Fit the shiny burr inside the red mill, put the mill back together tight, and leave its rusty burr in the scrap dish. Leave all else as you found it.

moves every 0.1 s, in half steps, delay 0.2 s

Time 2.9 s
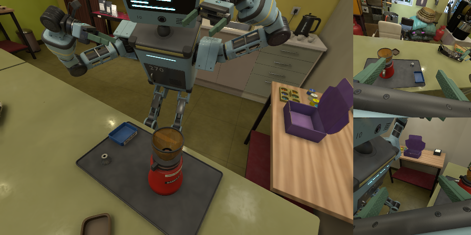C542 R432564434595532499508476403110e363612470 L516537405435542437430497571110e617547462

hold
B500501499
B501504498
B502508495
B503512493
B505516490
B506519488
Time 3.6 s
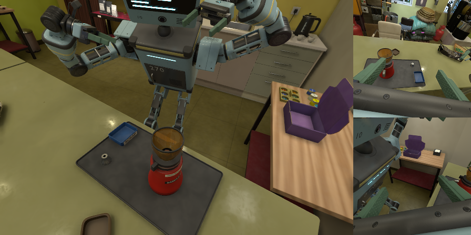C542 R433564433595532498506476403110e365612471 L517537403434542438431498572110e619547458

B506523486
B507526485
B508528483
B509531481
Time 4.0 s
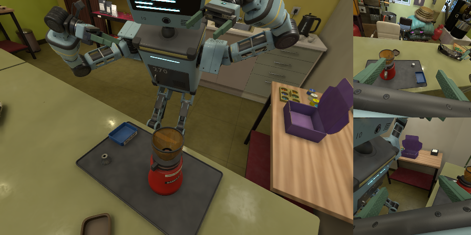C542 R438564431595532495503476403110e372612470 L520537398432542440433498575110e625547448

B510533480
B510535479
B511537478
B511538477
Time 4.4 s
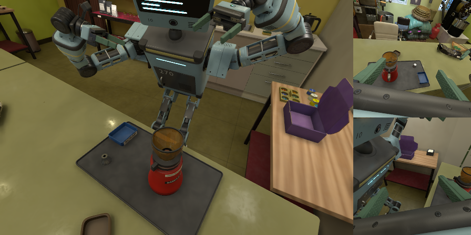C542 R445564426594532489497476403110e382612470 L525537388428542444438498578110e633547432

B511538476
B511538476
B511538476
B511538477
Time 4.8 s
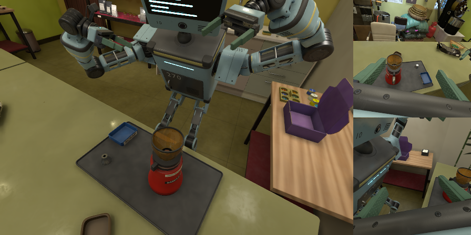C542 R453564420593532483490476403110e393612468 L530537377425542450443497582110e641547413

B511537478
B511536478
B510534479
B509532481
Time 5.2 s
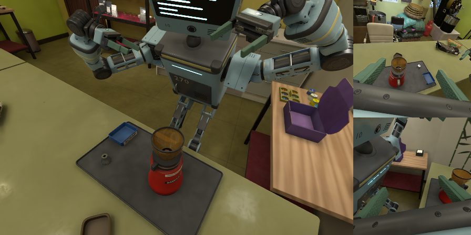C542 R461564413592532476483476404110e403612466 L535537364421542456450497587110e647547394

B508529482
B507526484
B507523486
B506520488
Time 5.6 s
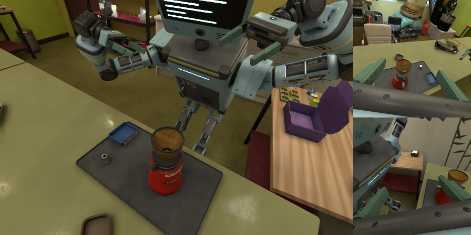C542 R467564408590532471478476405110e412612464 L537537355419542460455497589110e651547378

B505517489
B503513492
B502509495
B501505497
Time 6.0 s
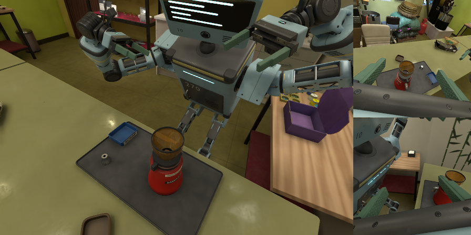C542 R470564404589532468475476406110e417612462 L539537349417542463458497591110e653547369

hold
hold
hold
hold
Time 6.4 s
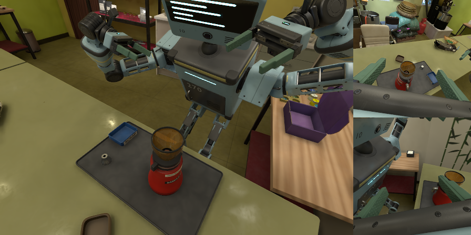C542 R470564404589532467474476406110e418612462 L539537348417542463458497591110e654547368

hold
R506506488505506503500
R513512471512512506500
R525520448523522512500
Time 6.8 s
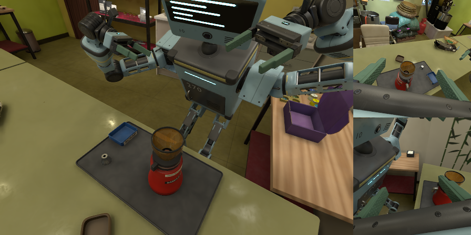C542 R471564403588533466473477406110e417611462 L539537348417542463458497591110e654547368

R536530426532534516500
R544536410536544518500
R545538404536548518500
R544538401533552519500
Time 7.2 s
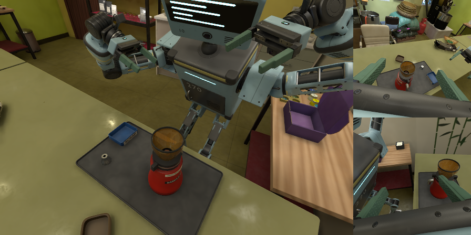C542 R477570388575550457453493412110e418603456 L539537348417542463458498591110e654547368

R544538401531556518500
R544538401529560517500
R544536401526560516500
R543534403520560513500
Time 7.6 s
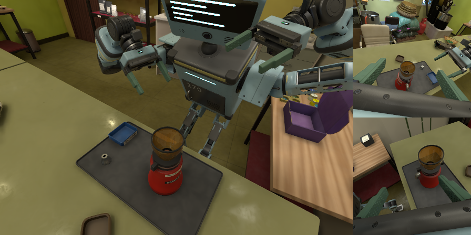C542 R486578367548570446423504437110e423589442 L539537348417542463458498591110e654547368

R540534408516560513500
R533528423511554513500
R526522437506544510500
R518514457504530506500
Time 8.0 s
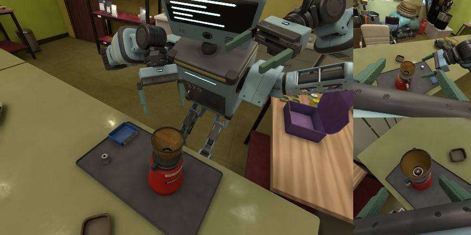C542 R494585348517580443403503475110e437577426 L539537348417542463458498591110e654547368

R511510474503518504500
R505504489
R502502496500502500500
hold
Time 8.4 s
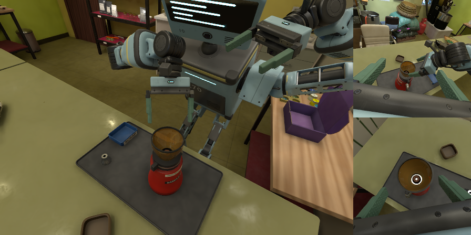C542 R497587341506582443401500490110e444574421 L539537348417542463458498591110e654547368

hold
R497510492
R494522481
R494534472
R496540469
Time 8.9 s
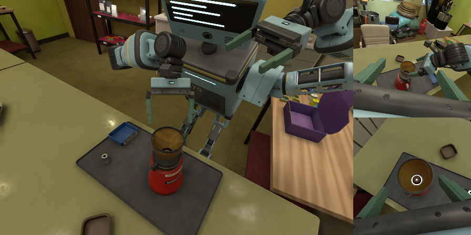C542 R497589340506582443400500490110e445576420 L539537348417542463458498591110e654547368

R499542468
R502540470
R502536474
R502532479
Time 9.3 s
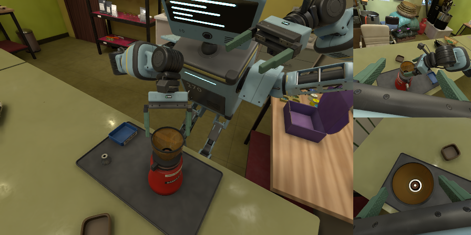C542 R496597333506582443401500490110e446580418 L539537348417542463458497591110e654547368

R502522483
R503514490
R500508496
hold
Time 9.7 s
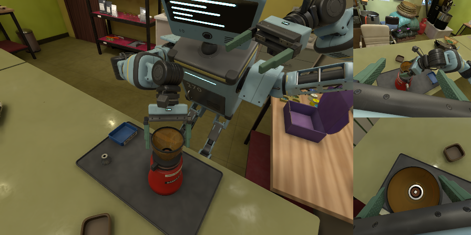C542 R496603329506582443401500490110e448583416 L539537348417542463458497591110e654547368

hold
R500500500500500500486
hold
hold
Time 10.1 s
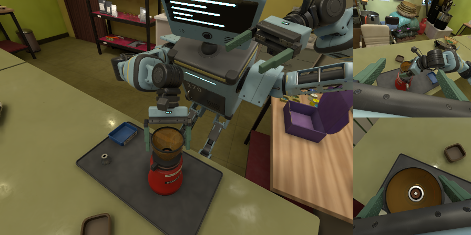C542 R496604328506582443401500490109e448583416 L539537348417542463458497591110e654547368

hold
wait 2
R500492500
R500484500
R499472502
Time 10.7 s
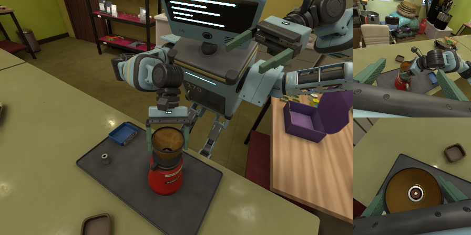C542 R496603328506582443401500490098e448583416 L539537348417542463458497591110e654547368

R496462503
R486460506500504500500
R473466513500508500500
R451482520503512499500
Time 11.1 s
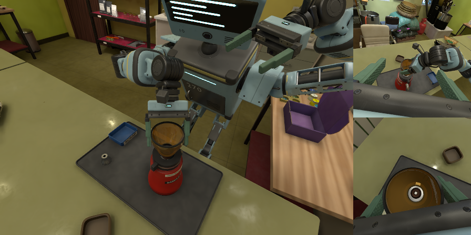C542 R495596329505582443400500491098e449579417 L539537348417542463458497591110e654547368

R437496526503514499500
R424508533503518499500
R418516537503520499500
R415520537502520501500
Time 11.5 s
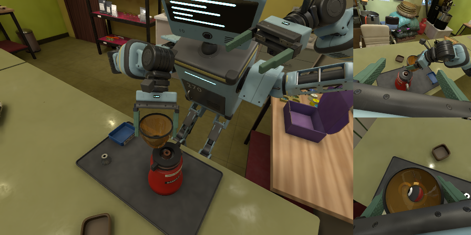C542 R483595335500583444400501502098e441579422 L539537348417542463458497591110e654547368

R416524536502520501500
R418528537503520499500
R418530537503520499500
R416534536502520501500
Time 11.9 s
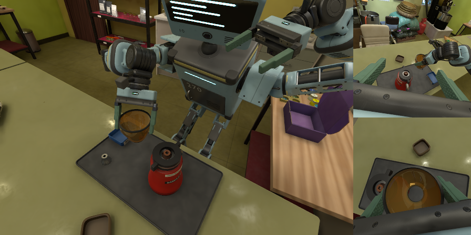C542 R465600343491584446401501517098e431582432 L539537348417542463458497591110e654547368

R415536537502520501500
R417540538502520501500
R418542537500520500500
R418546537500520500500
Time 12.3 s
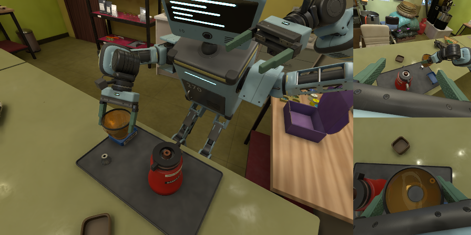C542 R447607352483584449405500531098e423588443 L539537348417542463458497591110e654547368

R416548536499520502500
R418552537499518502500
R417554538499520502500
R415556537497520501500e482522556
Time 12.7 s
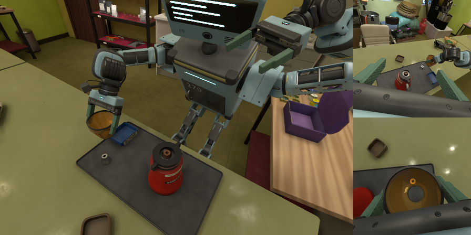C542 R429618360475584451411500545098e417594455 L539537348417542463458497591110e654547368

R416560536497520501500
R421564536497520501500
R424564533497518501500
R436558528499514502500
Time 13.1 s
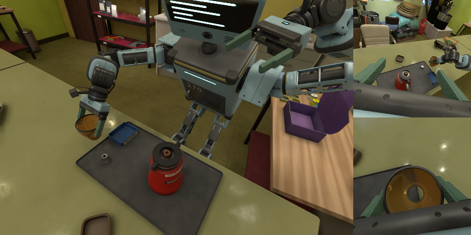C542 R411631368467583454418500558098e414600467 L539537348417542463458497591110e654547368

R452552523499512502500
R473542513
R487532507500504500500
R495520502
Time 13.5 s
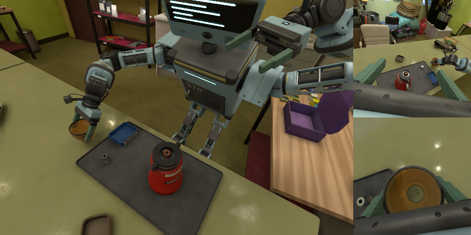C542 R400643373463582457424500565098e414604473 L539537348417542463458497591110e654547368

R497512501500500500500
hold
R502502501
hold
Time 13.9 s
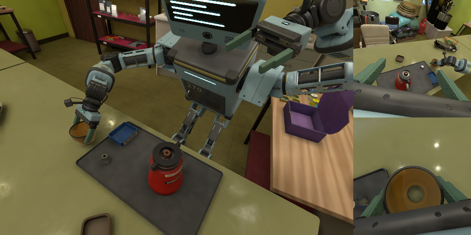C542 R400645373462582457424500565098e414606473 L539537348417542463458497591110e654547368

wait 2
L503500499
L505498498497500501500
L508496497
L511494497496500500500
L513492496495500502500e512508508
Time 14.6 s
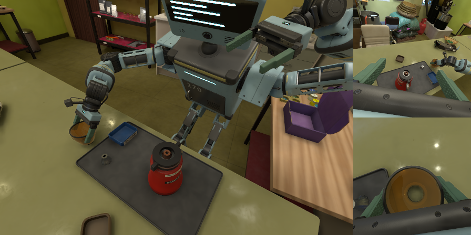C542 R400645373462582457424500565098e414606473 L540537348417541463458498591110e654548367

L518492496493500501500e514510512
L521492495493502501500e516514508
L523490494490502502500e515518506
L526490493490502502500e517520506
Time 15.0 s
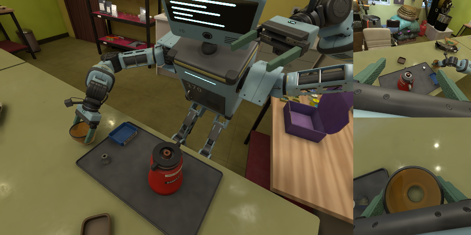C542 R400645373462582457424500565098e414606473 L543535347417539461458502591110e657551369

L528490494490502502500e517522506
L530488495487502503500e518526505
L530490495487502503500e518528505
L531490496486504502500e518530505
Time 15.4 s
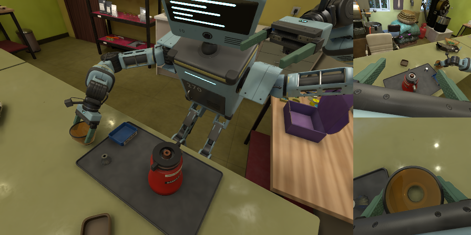C542 R400645374462582457424500565098e414606473 L549533346415535460460508591110e661556370

L530490498485504503500e518532505
L530490498485504503500e516536499
L530490499483506502500e513536497
L529492501481508502500e510538494
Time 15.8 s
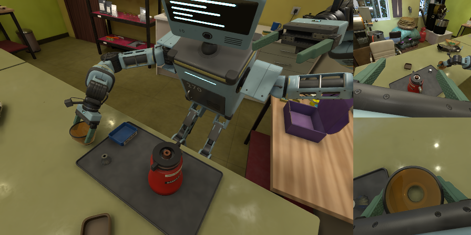C542 R400645374462582457424500565098e414606473 L556531345413528459462517591110e665563371

L526492502481508502500e507538490
L523494503479510501500e505538489
L520494506479510501500e505538489
L516494508477512502500e500536487
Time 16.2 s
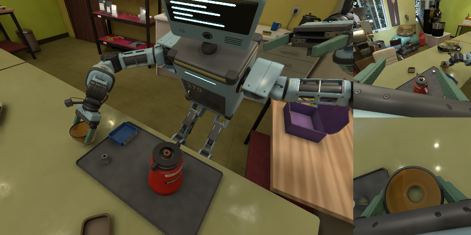C542 R400645374462582457424500565098e414606473 L562529345411521460467530590110e666572369

L512494511475512501500e497538480
L508494515475514501500e491532478
L502494517474514498500e489528474
L499494520471516499500e486524470
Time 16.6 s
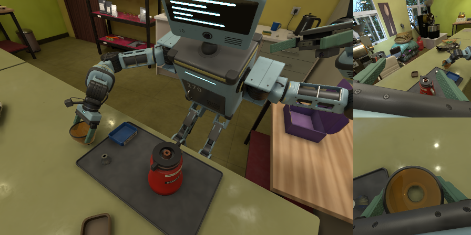C542 R400645374462582457424499565098e414606473 L565527348407514466475545586110e666580365

L494494520470516498500e480522469
L490492520471518496500e475520465
L484494514473518495500e466514460
Re500502500 L475498505476520494500e458508451
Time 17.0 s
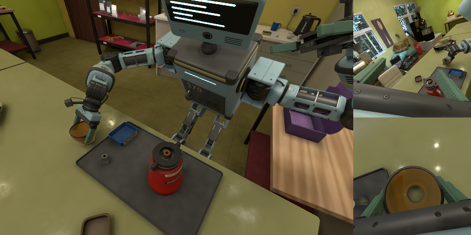C542 R400645374462582457424499565098e414606473 L565526352404509475486563576110e661584358

L463504490481522488500e445502445
Re499500502 L447512473490522484500e435494439
L431520460499522479500e426486442
L420532454505520473500e419482443
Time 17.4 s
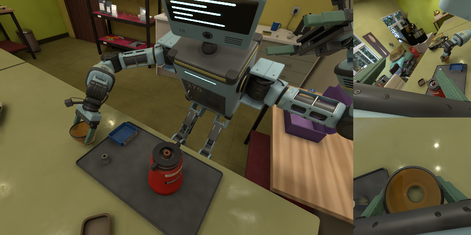C542 R400645374462582457424499565098e414605473 L558526352401512488502575566110e650585346

L411542454507520470500e414476449
L405554458508518466500e413478455
L403562466508518463500e409472462
L404566473504516462500e412470470
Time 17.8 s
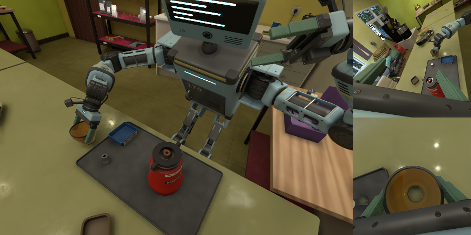C542 R400645374462582457424500565098e414605473 L540534342406532505527570566110e632580335

L408570482500516460500e414466478
L414570487498516461500e415462486
L423570492496514460500e419464492
L432570497493512461500e420464497
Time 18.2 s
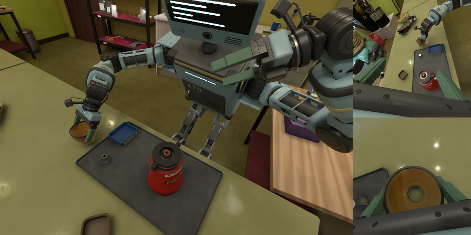C542 R400645374462582457424500565098e414605473 L520548337421558517555556562110e613573330

L440566498493510461500e422464503
L449562498491510461500e428464508
L456556498490508463500e433464513
L465552498489506465500e438468515
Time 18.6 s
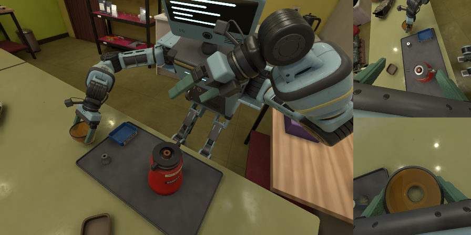C542 R400645374462582457424500565098e414605473 L506563336443580521575539554110e596565330

L473546495488506467500e442470517
L479540493487506469500e447470520
L485532494488504471500e451472520
L489526495489502474500e458474521
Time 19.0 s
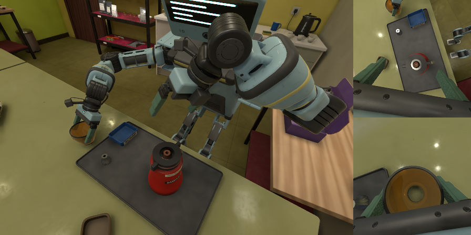C542 R400645374462582457424500565098e414605473 L499573336467593516586522547110e583558334

L492522494490502477500e460478520
L495518493490502479500e466482518
L495512493489500481500e470484518
L496508494490500484500e476488517
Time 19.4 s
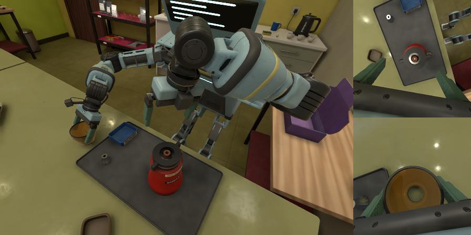C542 R400645374462582457424500565098e414605473 L496579334488599507590508543110e574554339

L498508495493500487500e479488514
L500504496494500490500
L499502497495500493500
hold
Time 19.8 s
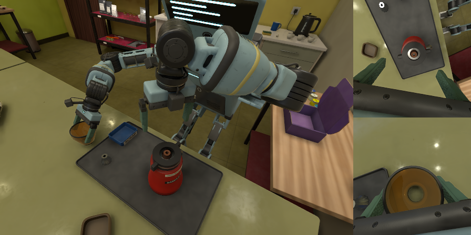C542 R400645374462582457424500565098e414605473 L496581333497600502590502543110e569551342

L499502497499500497500
hold
hold
hold
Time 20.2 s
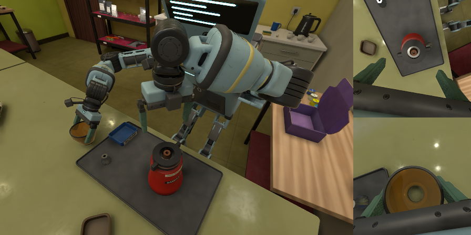C542 R400645374462582457424500565098e414605473 L496581333500600500590500543110e568551342

L500514500
L500534500
L500564500
L501586503
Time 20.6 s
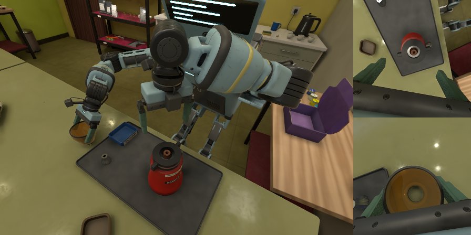C542 R400645374462582457424500565098e414605473 L496583333500600500590500543110e569552341

L501594503e516536477
L500588500e514530482
L500566500
L499540502
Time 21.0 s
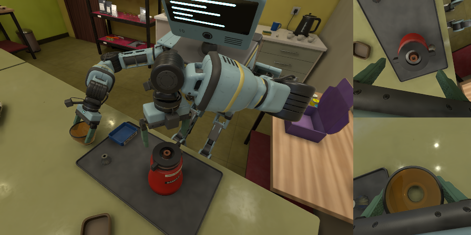C542 R400645374462582457424500565098e414605473 L496601333500600500590500543110e572560336

L500516500
L500506500
hold
hold
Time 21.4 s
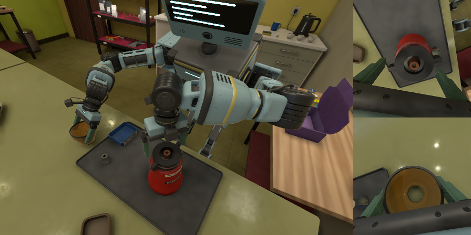C542 R400645374462582457424500565098e414605473 L496608333500600500590500543110e572562335

R498502499498500499512 L505514498
L510528498500498500500
R499500497500500500500 L510540498
R501498498 L505542498
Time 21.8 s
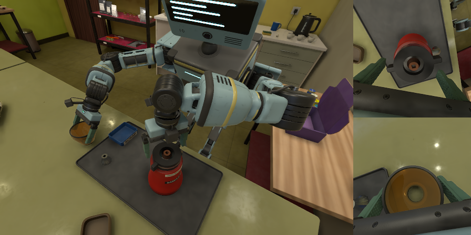C542 R400646374463582456424500565110e414606473 L497611333500600500590500544110e574564334

L503534499
R499498502 L502522501500500500460
R503492504
R507484508 L500504500
